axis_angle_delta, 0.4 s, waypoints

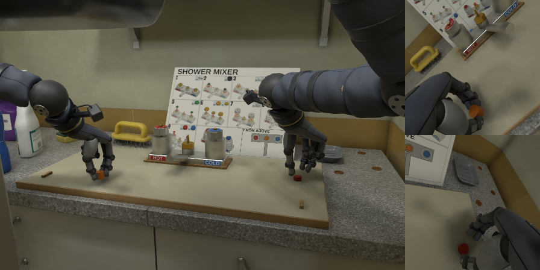R 523 -299 49, 0 0 -100, 74 -67 0, 32, tips 15 23 125, 23 70 125, 6 70 125, -10 40 66, -21 39 60. L 411 168 44, 0 0 -100, -98 20 0, 14, tips 15 -29 124, 24 -58 125, 7 -59 125, -10 -40 63, -21 -39 57. Camera -262 -254 335, 94 23 -26, 23 -97 -1

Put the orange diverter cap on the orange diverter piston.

right position: 0.0 0.0 0.0; gripper: 3.1; thumb: 0.0 0.0 -0.1; index: 0.0 0.0 0.0; middle: 0.0 0.0 0.0; little: 0.0 0.0 0.0
left position: 4.5 -4.0 3.7; rotation: -0.05 -0.07 -1.00 1.3; gripper: 0.0; thumb: 0.1 -0.7 -0.1; index: -0.1 0.4 -0.1; middle: 0.0 0.4 -0.2; ring: 0.0 0.0 -0.4; little: 0.1 -0.1 -0.2
